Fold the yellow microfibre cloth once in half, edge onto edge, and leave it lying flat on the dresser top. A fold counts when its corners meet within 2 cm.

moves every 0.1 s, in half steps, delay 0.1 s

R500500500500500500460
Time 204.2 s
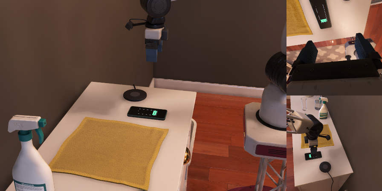C528 R511629571500600500521500598094e640497604

R492500493500496500460
R481502482500488500460
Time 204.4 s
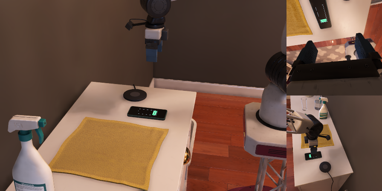C528 R511629570500600500520500598094e640497604

R468504472500480500500
R459506463499474498460
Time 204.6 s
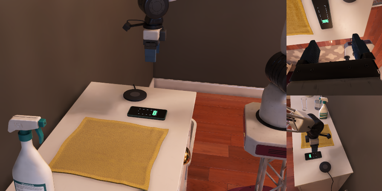C528 R507629567500600500513500599066e636498603

R453508458499468498460
R447508455497466500500
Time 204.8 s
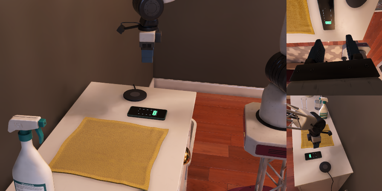C528 R502630563501600500502500600054e630499601

R445508452498464501500
R445510452498464501500
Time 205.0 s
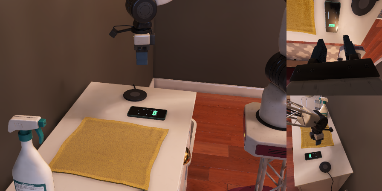C528 R496630558501600499489501599029e624500598

R445512452499464498500
R445512452499464498500
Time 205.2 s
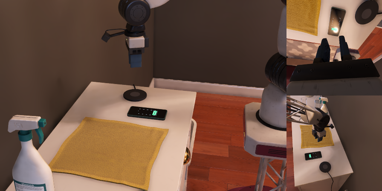C528 R490632553501600499476501597026e617501595

R445512452497464500500
R445512452498464501500
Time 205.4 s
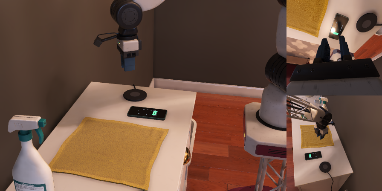C528 R485633548502600498463502593026e611503593

R445514452500464500500
R447516450499464498500
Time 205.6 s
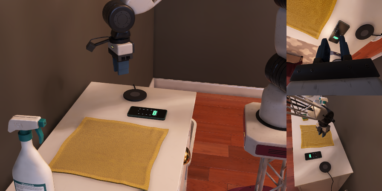C528 R479634543502600499451502587026e605506589

R447518450497466500500
R446518453497466500500
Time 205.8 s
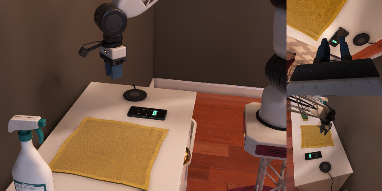C528 R473636538503600498440503580026e598508586

R447520455498464501500
R447520455498464501500
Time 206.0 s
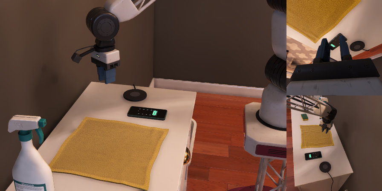C528 R467638533503600498430504571026e592511583

R446522453499464498500
R448524452499464498500
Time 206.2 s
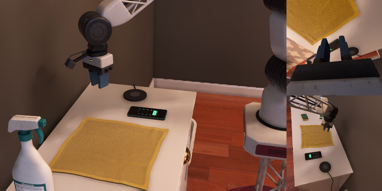C528 R461640528504600498421504561026e586514580

R449526453498464501500
R450528455498466501500
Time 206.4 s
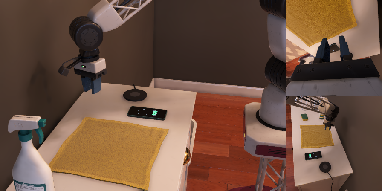C528 R456643523504600498414504550026e580518577

R454528460499468498500
R458526465499472498500
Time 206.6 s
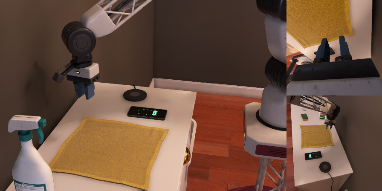C528 R451646519505600499408505539026e575522573

R466522473498476501500
R477518480498482501500
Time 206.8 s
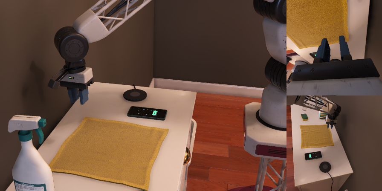C528 R447649516505600499405505531026e571525571

R486510485500490500500
R495504494500496500500
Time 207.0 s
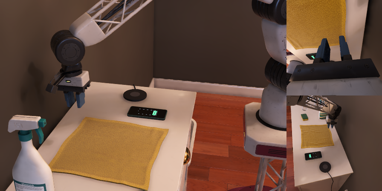C528 R445650514505600499404505526026e569526570

hold
hold
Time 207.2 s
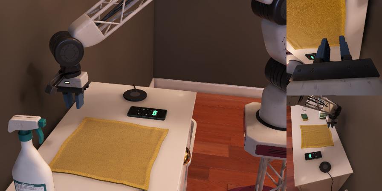C528 R445650514505600499404505526026e569526570

R499502498
R489516489
R476532478
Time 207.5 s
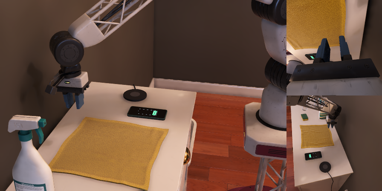C528 R445650514505600499404505526026e568527569

R467548470
R464556467
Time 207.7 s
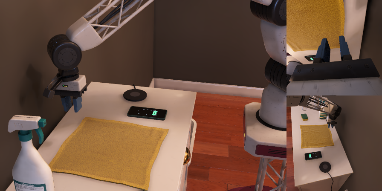C528 R441654511505600499404505526026e563531567

R464568467500498500500
R467568470
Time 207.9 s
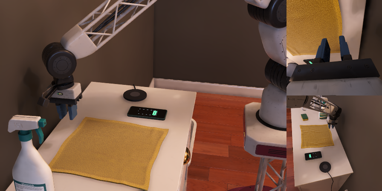C528 R438661508505600499404505526026e558536564

R474564477
R483556485
